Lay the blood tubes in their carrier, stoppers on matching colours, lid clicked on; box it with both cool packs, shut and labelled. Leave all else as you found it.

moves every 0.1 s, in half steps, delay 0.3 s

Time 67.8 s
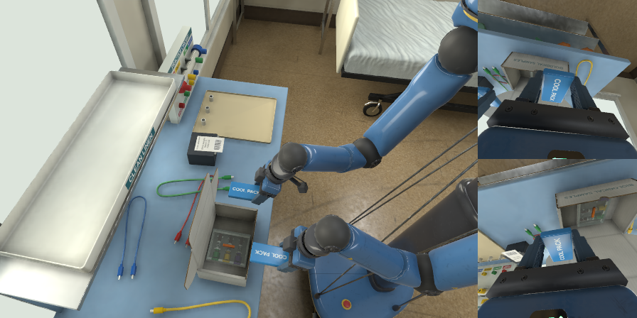C555 R515707362466594506482500402056e602685386 L531707311466594506481500402055e619692295

R500548500e502544501 L500546500e503542499
R500550500e504544502 L500550500e504544500
R503544499e502542501 L502546501e503542499
R502534501e500540500 L502536501e500540500
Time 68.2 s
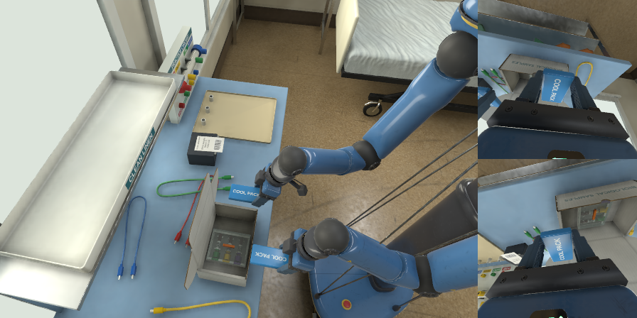C555 R515715362466594506482500402056e603692386 L531714311466594506481500402055e620698295

R500522500e495536497 L502522501e493536501
hold
hold
hold
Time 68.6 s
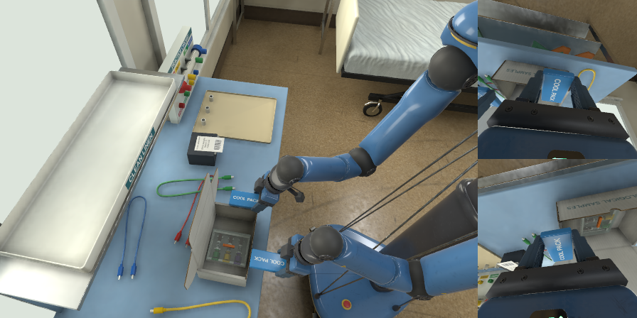C555 R515722362466594506482500402056e602701386 L531722311466594506481500402055e619707295

hold
hold
L478502510
L451504519
